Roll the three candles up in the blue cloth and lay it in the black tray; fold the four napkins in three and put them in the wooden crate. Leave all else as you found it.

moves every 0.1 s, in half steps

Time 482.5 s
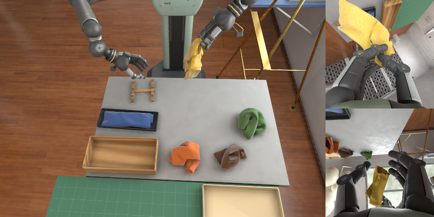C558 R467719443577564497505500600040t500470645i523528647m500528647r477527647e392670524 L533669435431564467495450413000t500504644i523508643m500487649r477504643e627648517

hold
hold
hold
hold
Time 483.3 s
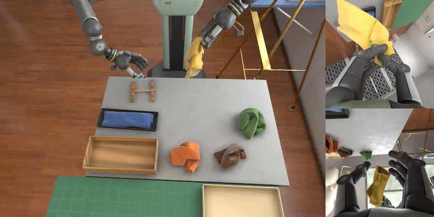C558 R468718444577564496504500600040t500470645i523528647m500528647r477527647e392670524 L534668436431564467495450413000t500504644i523508643m500487649r477504643e628648518

hold
hold
hold
hold
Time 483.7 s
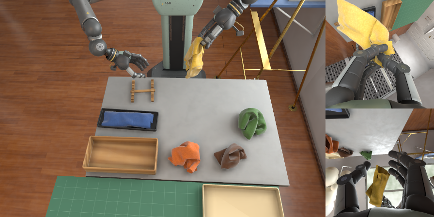C558 R468718444577564496505500600040t500470645i523528647m500528647r477527647e392670524 L534668436431564467495450413000t500504644i523508643m500487649r477504643e628648518

hold
hold
hold
hold
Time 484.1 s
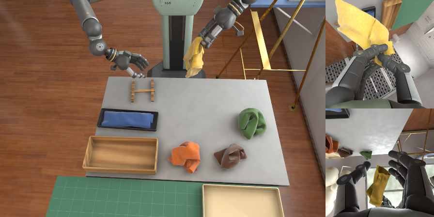C558 R468718444577564496504500600040t500470645i523528647m500528647r477527647e392670524 L534668436431564467495450413000t500504644i523508643m500487649r477504643e628648518

hold
hold
hold
hold
